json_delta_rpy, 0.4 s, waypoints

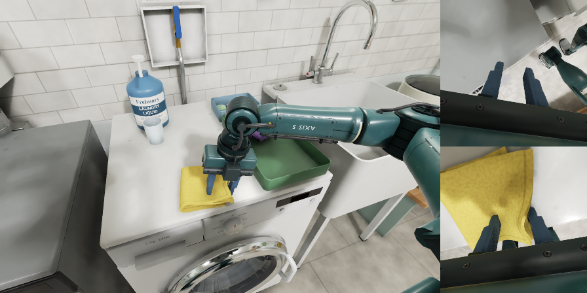R 423 -144 869, 4 20 -98, -22 -96 -20, 43. L 395 324 994, 11 -13 -99, -75 -66 0, 32. Base. Head -20 39. Camera 109 -29 1276, 73 -27 -63, -34 -94 0

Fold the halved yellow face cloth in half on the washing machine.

{"right": {"position": {"x": 2.1, "y": 5.6, "z": -2.0}, "rotation": {"roll": -6.5, "pitch": 1.9, "yaw": -0.1}, "grip": 0.24}, "left": {"position": {"x": 0.6, "y": 0.1, "z": 0.5}, "rotation": {"roll": 0.1, "pitch": 0.1, "yaw": -0.4}}, "base": {"forward": 0.0, "left": -0.3, "turn_left": 0.0}}
